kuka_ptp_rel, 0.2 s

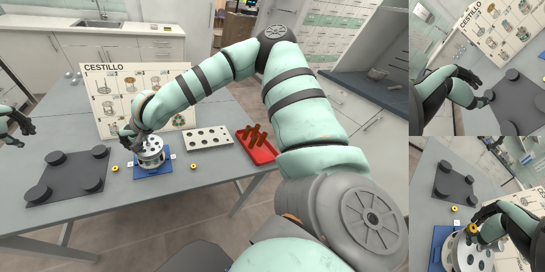R joints 115 59 -107 119 77 -49 82, 493 -79 116, 0 -1 -100, 86 51 -1, 22, tips 11 22 104, 20 56 105, 5 56 106. L joints 120 63 -104 98 103 -54 60, 588 135 203, 0 0 -100, -94 34 0, 28, tips 13 -19 105, 20 -59 106, 5 -60 106. Torso joints 222. Base. Camera 141 -53 497, 52 -47 -71, -60 -79 9

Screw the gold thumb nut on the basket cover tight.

R: PTP_REL {A1 -0.72, A2 1.46, A3 -0.05, A4 -1.93, A5 5.59, A6 7.12, A7 -18.63}
R: GRIP(22.4)
R: SET_thumb({thumb_x 1.1, thumb_y 0.6, thumb_z 0.0})
L: PTP_REL {A1 0.03, A2 -0.05, A3 0.03, A4 -0.11, A5 0.11, A6 -0.05, A7 -0.08}
